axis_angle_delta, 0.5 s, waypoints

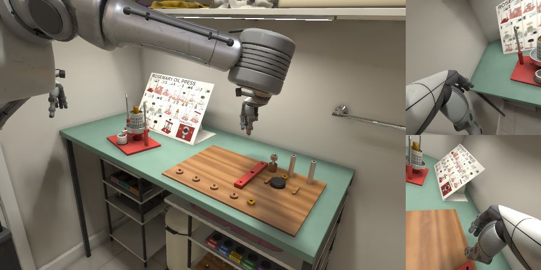R 596 -481 1016, -1 1 -100, 87 49 0, 32, tips 15 26 134, 25 74 135, 7 75 135, -11 44 71. L 370 236 1032, 0 0 -100, -82 -57 0, 104, tips 9 10 133, 25 -112 135, 6 -113 135, -11 -113 131. Base. Camera -316 -718 1370, 84 38 -38, 43 -90 3

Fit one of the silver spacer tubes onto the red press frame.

right position: 0.2 -18.1 -3.6; rotation: -0.02 0.00 -1.00 25.2; gripper: 3.2; thumb: 0.0 -0.1 0.0; middle: 0.0 0.0 0.0; ring: 0.0 0.0 -0.1
left position: 0.0 0.0 0.0; rotation: -0.92 0.35 0.16 0.1
base: 0.0 0.0 0.0
